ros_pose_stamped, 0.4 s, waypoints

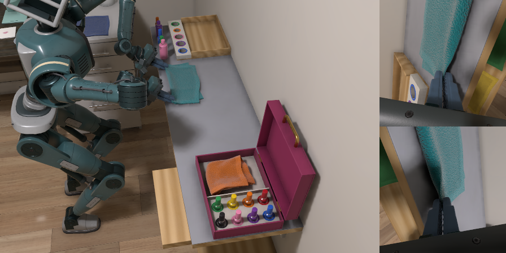R 452 -130 824, 82 0 -57, 57 0 82, 4. L 454 95 824, 82 1 -58, -58 0 -82, 4. Base. Camera 323 -1381 1910, 12 70 -70, 99 -17 -1
right_pose: {position: {x: 0.4515, y: -0.1300, z: 0.8236}, orientation: {x: 0.625, y: 0.629, z: 0.327, w: 0.327}}
right_gripper: {position: 0.0040}
left_pose: {position: {x: 0.4541, y: 0.0951, z: 0.8237}, orientation: {x: -0.629, y: 0.626, z: -0.324, w: 0.327}}
left_gripper: {position: 0.0042}
base: {forward: 0.0000, left: 0.0000, turn_left: 0.000}

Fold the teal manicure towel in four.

right_pose: {position: {x: 0.4524, y: -0.1305, z: 0.8237}, orientation: {x: 0.625, y: 0.628, z: 0.327, w: 0.327}}
right_gripper: {position: 0.0180}
left_pose: {position: {x: 0.4547, y: 0.0949, z: 0.8239}, orientation: {x: -0.629, y: 0.626, z: -0.324, w: 0.328}}
left_gripper: {position: 0.0181}
base: {forward: 0.0000, left: -0.0001, turn_left: 0.000}
